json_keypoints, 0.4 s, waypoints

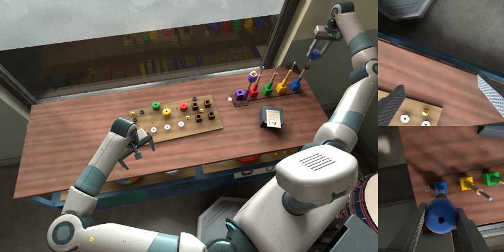R 439 -845 297, 0 0 -100, 74 67 0, 51. L 570 234 253, 0 0 -100, 0 100 0, 128. Base. Camera 143 285 1176, 39 -30 -87, -63 -77 -1
{"right": {"points": [438.4, -845.7, 416.6, 412.4, -869.1, 296.4, 464.7, -821.4, 296.7]}, "left": {"points": [569.9, 233.5, 373.1, 569.7, 307.7, 253.2, 569.7, 159.7, 252.9]}, "base": [0.0, 0.0, 0.000]}

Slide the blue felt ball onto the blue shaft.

{"right": {"points": [440.4, -844.3, 401.7, 416.2, -866.1, 281.6, 464.8, -821.7, 281.8]}, "left": {"points": [570.0, 233.5, 372.9, 569.9, 307.6, 253.0, 569.9, 159.6, 252.8]}, "base": [0.1, 0.1, 0.000]}
